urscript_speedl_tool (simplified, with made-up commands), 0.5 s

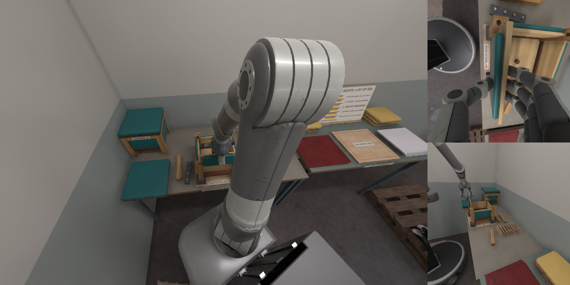R 33 671 487, -2 98 18, -13 -18 98, 18, tips 0 -21 174, 30 20 177, 0 20 177, -30 20 177. Base. Head -31 49. Camera 969, 0 75 66, 100 0 0

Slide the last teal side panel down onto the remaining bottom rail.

speedl(in_tool([0.002, -0.025, 0.141, 0.00, -0.01, 0.00]), a=5)
rq_move(249)
set_thumb([0.000, 0.000, 0.000])
set_index([0.000, 0.000, 0.000])
set_middle([0.000, 0.000, 0.000])
set_ring([0.000, 0.000, 0.000])
set_base([0.000, 0.000, 0.000])
set_head([0.00, 0.00])
